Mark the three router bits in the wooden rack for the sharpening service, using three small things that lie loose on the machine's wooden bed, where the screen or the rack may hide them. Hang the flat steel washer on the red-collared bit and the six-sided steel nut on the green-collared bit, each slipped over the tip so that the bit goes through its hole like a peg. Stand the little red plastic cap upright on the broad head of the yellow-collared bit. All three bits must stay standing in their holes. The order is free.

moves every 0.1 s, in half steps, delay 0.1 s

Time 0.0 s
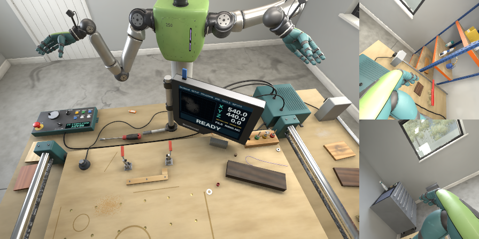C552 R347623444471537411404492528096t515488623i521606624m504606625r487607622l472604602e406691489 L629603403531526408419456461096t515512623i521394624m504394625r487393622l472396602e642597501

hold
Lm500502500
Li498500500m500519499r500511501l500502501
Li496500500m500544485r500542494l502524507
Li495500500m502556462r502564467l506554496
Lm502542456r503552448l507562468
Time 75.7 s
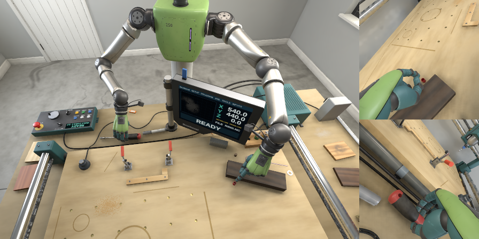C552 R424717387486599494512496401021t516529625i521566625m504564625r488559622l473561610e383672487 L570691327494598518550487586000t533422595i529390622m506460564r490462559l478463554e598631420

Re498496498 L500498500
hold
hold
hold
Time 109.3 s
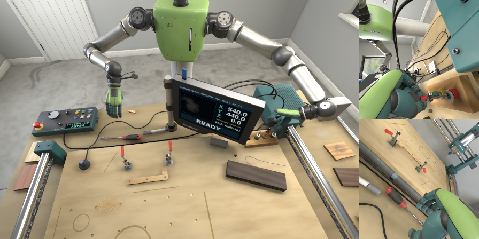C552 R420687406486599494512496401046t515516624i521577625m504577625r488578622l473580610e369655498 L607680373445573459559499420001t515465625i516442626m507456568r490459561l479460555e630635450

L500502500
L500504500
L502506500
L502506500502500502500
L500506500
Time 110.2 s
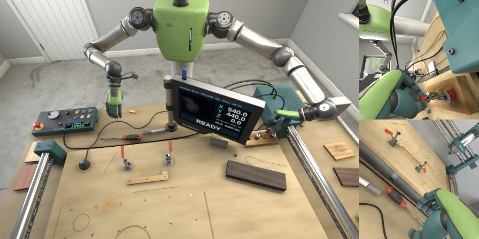C552 R420687406486599494512496401046t515516624i521577625m504577625r488578622l473580610e369655498 L607681373445573460559501420001t515465625i516442626m507456568r490459561l479460555e629636449

hold
hold
Lt501497499i500503499
Lt499500500i500501500
Lt500501500i500499500
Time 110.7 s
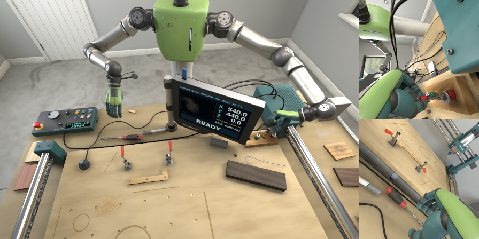C552 R420687406486599494512496401046t515516624i521577625m504577625r488578622l473580610e369655498 L607682373445573460559501420002t515466625i516442626m507456568r490459561l479460555e629636449

Lt500502500i500498500
Lt500502500i500497500
Lt500503500
Lt500505500i499493500m500500502r500500502l500500502
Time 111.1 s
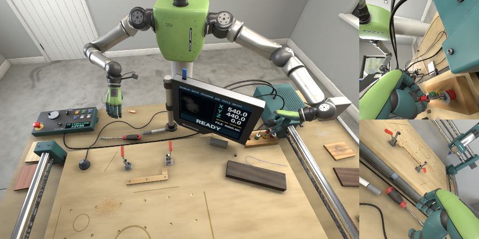C552 R420687406486599494512496401046t515516624i521577625m504577625r488578622l473580610e369655498 L607682373445573460559501420005t515468625i516440626m507456568r490459561l479460555e629636449

Li499495499l500501502
Lm500500502l500501503
Lm500500502r499500502l500500502
Lm500500502l500500502
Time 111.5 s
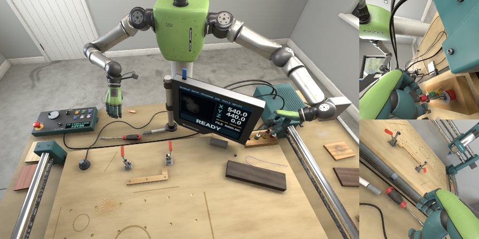C552 R420687406486599494512496401046t515516624i521577625m504577625r488578622l473580610e369655498 L607682373445573460559501420012t515472625i515434625m507456571r490459563l479461559e629636449

Lm499500502r500500502
Lt500500499m499500502r500500502
Li500501500
Lm500500502r500501501
Lm500500501
hold
L500498500
L500494500
